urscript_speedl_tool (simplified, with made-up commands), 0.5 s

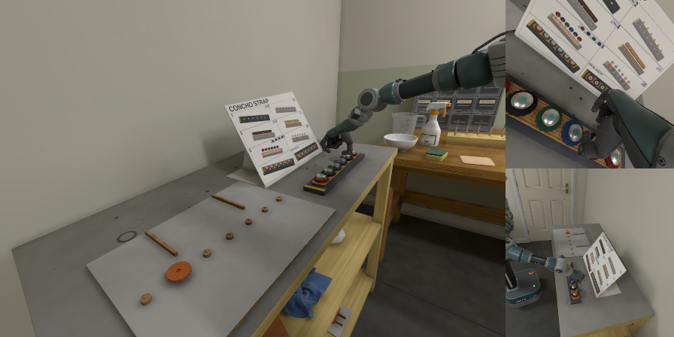R 286 304 823, 0 100 0, -76 0 65, 25, tips 17 19 106, 16 74 107, 6 44 74, -10 40 66, -21 39 60. Base. Camera 352, -3 37 93, 100 9 0

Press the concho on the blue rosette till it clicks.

speedl(in_tool([0.018, -0.001, 0.039, 0.00, 0.00, 0.00]), a=5)
rq_move(190)
set_thumb([0.000, 0.000, 0.000])
set_index([0.000, 0.000, 0.000])
set_middle([0.000, 0.000, 0.000])
set_ring([0.000, 0.000, 0.000])
set_little([0.000, 0.000, 0.000])
set_base([0.000, 0.000, 0.000])
